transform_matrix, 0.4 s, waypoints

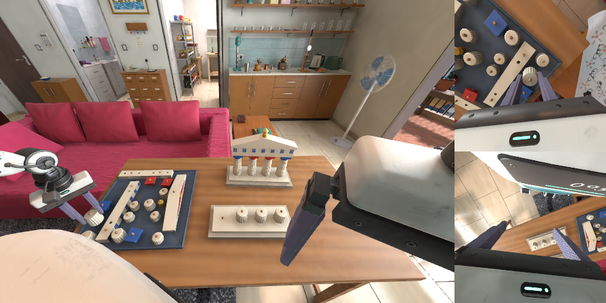R 248 -60 374, 0 0 -100, 1 100 0, 128. L 167 608 81, 0 0 -100, -97 23 0, 41. Base. Camera 146 42 593, 69 38 -61, 48 -88 0
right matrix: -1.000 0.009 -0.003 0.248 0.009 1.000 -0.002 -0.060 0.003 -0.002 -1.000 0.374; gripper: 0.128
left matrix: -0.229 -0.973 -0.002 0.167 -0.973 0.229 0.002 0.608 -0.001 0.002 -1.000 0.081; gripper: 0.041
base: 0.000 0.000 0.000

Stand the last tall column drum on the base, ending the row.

right matrix: -1.000 0.009 -0.003 0.248 0.009 1.000 -0.001 -0.060 0.003 -0.001 -1.000 0.374
left matrix: -0.242 -0.970 -0.002 0.246 -0.970 0.242 0.000 0.476 0.001 0.002 -1.000 0.101; gripper: 0.028
